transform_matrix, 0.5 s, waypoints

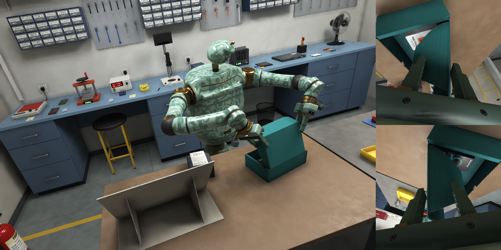R 558 -113 184, 18 55 -81, -88 -28 -38, 44. L 566 123 181, 13 -55 -82, 87 -33 36, 44. Base. Camera 1195 -749 785, -80 37 -47, 48 87 -14
right matrix: 0.434 -0.883 0.178 0.558 -0.787 -0.276 0.552 -0.113 -0.438 -0.380 -0.815 0.184; gripper: 0.044
left matrix: 0.474 0.870 0.134 0.566 0.765 -0.332 -0.552 0.123 -0.436 0.364 -0.823 0.181; gripper: 0.044
base: 0.000 0.000 0.000

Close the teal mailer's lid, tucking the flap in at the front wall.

right matrix: 0.578 -0.694 0.428 0.528 -0.781 -0.321 0.535 -0.110 -0.235 -0.644 -0.728 0.154; gripper: 0.043
left matrix: 0.628 0.676 0.384 0.536 0.742 -0.374 -0.556 0.122 -0.232 0.635 -0.737 0.151; gripper: 0.043
